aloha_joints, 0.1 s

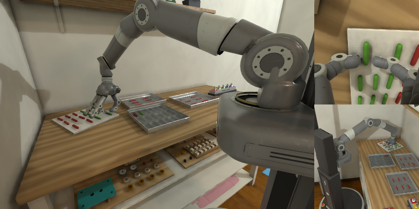R joints 11 60 -10 61 -1 72 -121, 752 -164 25, 3 13 -99, 25 96 13, 21, tips 0 -23 158, 30 119 162, 0 21 161, -30 119 162. Torso joints 761. Base. Camera 177 454 332, 37 -87 -32, -92 -38 -3
[0.190, 1.052, -0.183, 1.066, -0.013, 1.251, -2.115, 0.14, 0.000, -0.023, 0.158, 0.030, 0.119, 0.162, 0.000, 0.021, 0.161, -0.030, 0.119, 0.162, 0.761, 0.000, 0.000, 0.000]

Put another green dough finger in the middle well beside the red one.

[0.192, 1.065, -0.179, 1.060, -0.008, 1.238, -2.111, 0.08, 0.000, -0.021, 0.158, 0.030, 0.124, 0.156, 0.000, 0.015, 0.161, -0.030, 0.124, 0.156, 0.761, 0.000, 0.000, 0.000]
